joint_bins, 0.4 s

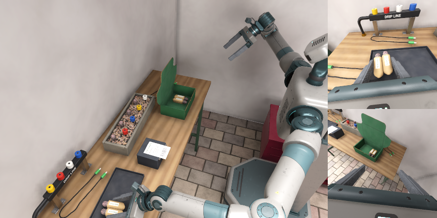R joints 99 68 -49 140 -83 95 50, 467 -288 1106, 63 21 -74, 36 -93 5, 128. L joints 77 76 -86 79 -112 30 26, 741 702 838, 79 14 -60, 17 -98 0, 64. Torso joints 562. Base. Camera 383 1037 1769, 27 -70 -66, -94 -35 -1

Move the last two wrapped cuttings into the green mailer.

128 128 128 128 128 128 128 255 147 137 143 160 121 168 139 122 128 128 128 128
